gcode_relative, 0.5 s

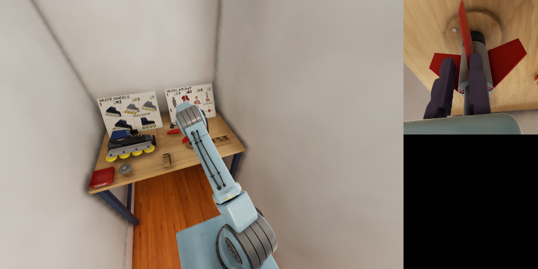R 713 31 109, 0 0 -100, 100 2 0, 18. Camera 19 158 742, 70 -24 -67, -32 -95 0

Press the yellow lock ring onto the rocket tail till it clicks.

G91 G1 X3.0 Y-0.2 Z4.5 A-0.2 B0.1 C0.0 S26.0
